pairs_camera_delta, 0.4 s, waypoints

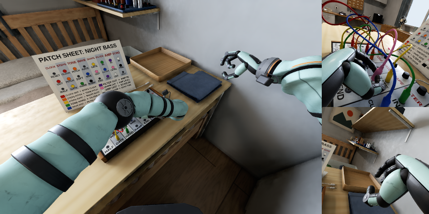R 215 -133 425, -55 18 82, -9 -98 15, 13, tips 14 22 91, 14 57 91, 5 37 62. L -111 15 589, -59 -15 79, 76 -42 49, 1, tips 15 -29 90, 16 -48 92, 5 -39 52. Base. Head -3 38. Camera 1321, 1 -67 -74

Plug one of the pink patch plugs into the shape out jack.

R: position x=+0 y=+0 z=+0 grip=+1 thumb thumb_x=+0 thumb_y=+0 thumb_z=-1 index index_x=+0 index_y=+0 index_z=+0 middle middle_x=+0 middle_y=+0 middle_z=+0 | L: position x=+1 y=-1 z=+4 rotation rx=-1.6 ry=-0.8 rz=+0.7 grip=-1 thumb thumb_x=+1 thumb_y=-9 thumb_z=-4 index index_x=+1 index_y=+8 index_z=-5 middle middle_x=+0 middle_y=+1 middle_z=+1 | base forward=+0 left=+0 turn_left=+0.0 | head pan=+0.1 tilt=+0.0
